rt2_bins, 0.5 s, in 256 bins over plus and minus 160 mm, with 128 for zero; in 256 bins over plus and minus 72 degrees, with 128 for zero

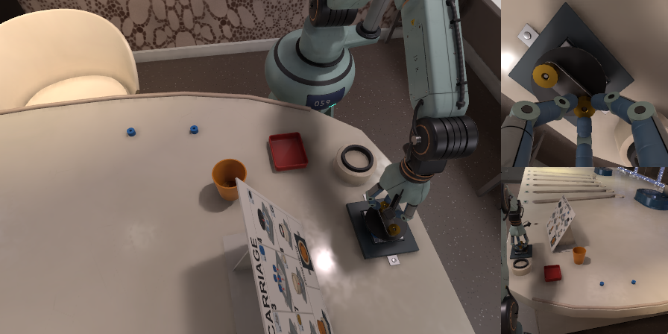R 566 -101 66, 1 0 -100, -99 -13 -1, 19, tips 0 -17 146, 15 9 146, -16 9 146. Base. Camera 778 -492 723, -51 16 -84, 29 96 1

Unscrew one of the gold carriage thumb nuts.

0 128 128 128 128 128 198 248 128 128 128 128 128 129 128 128 129 128 128 128
